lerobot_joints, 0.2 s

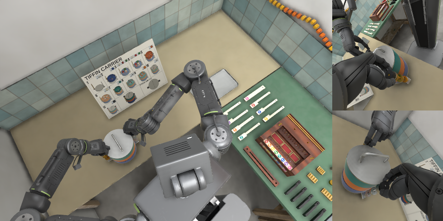R joints 82 39 -103 135 36 -70 77, 394 -35 971, 0 0 -100, 87 49 0, 20, tips 13 22 104, 21 54 106, 5 54 105, -8 36 47, -18 35 43. L joints 95 47 -112 107 118 -58 -71, 422 135 970, 6 11 -99, 45 88 12, 20, tips 14 -23 104, 20 -55 106, 5 -56 105, -8 -36 47, -18 -35 43. Torso joints 781. Base. Camera 58 63 2026, 26 -26 -93, -71 -71 0
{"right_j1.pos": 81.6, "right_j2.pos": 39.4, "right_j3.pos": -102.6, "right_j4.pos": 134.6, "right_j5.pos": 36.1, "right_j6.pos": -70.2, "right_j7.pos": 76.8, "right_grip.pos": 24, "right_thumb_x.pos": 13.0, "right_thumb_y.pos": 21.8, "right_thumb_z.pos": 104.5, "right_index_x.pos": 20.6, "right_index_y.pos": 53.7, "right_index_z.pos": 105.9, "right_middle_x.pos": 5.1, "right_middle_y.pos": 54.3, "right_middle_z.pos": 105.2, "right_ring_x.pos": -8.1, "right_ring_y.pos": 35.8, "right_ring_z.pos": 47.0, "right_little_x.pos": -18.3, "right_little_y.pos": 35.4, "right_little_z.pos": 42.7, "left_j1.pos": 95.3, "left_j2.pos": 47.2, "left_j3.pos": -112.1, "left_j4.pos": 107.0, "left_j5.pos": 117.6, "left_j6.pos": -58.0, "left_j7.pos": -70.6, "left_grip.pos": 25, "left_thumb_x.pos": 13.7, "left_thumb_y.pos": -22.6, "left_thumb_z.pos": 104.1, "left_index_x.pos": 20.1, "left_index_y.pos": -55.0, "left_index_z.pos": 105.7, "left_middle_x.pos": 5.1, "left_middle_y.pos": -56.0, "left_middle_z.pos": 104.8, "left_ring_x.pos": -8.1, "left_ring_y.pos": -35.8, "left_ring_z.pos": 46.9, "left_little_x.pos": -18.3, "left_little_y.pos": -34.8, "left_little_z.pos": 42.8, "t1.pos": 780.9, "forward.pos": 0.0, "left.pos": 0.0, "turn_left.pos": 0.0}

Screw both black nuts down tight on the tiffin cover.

{"right_j1.pos": 81.5, "right_j2.pos": 38.4, "right_j3.pos": -103.0, "right_j4.pos": 134.6, "right_j5.pos": 35.2, "right_j6.pos": -72.7, "right_j7.pos": 80.4, "right_grip.pos": 6, "right_thumb_x.pos": 14.0, "right_thumb_y.pos": 34.0, "right_thumb_z.pos": 101.5, "right_index_x.pos": 18.7, "right_index_y.pos": 43.9, "right_index_z.pos": 102.9, "right_middle_x.pos": 4.9, "right_middle_y.pos": 48.9, "right_middle_z.pos": 103.2, "right_ring_x.pos": -8.1, "right_ring_y.pos": 35.9, "right_ring_z.pos": 46.7, "right_little_x.pos": -17.9, "right_little_y.pos": 35.0, "right_little_z.pos": 42.8, "left_j1.pos": 94.5, "left_j2.pos": 44.5, "left_j3.pos": -111.2, "left_j4.pos": 104.0, "left_j5.pos": 119.8, "left_j6.pos": -63.7, "left_j7.pos": -80.7, "left_grip.pos": 7, "left_thumb_x.pos": 12.1, "left_thumb_y.pos": -33.3, "left_thumb_z.pos": 101.1, "left_index_x.pos": 19.4, "left_index_y.pos": -47.7, "left_index_z.pos": 103.8, "left_middle_x.pos": 5.1, "left_middle_y.pos": -51.3, "left_middle_z.pos": 103.3, "left_ring_x.pos": -8.2, "left_ring_y.pos": -35.5, "left_ring_z.pos": 47.1, "left_little_x.pos": -18.0, "left_little_y.pos": -34.8, "left_little_z.pos": 42.8, "t1.pos": 782.1, "forward.pos": 0.1, "left.pos": -0.1, "turn_left.pos": 0.0}
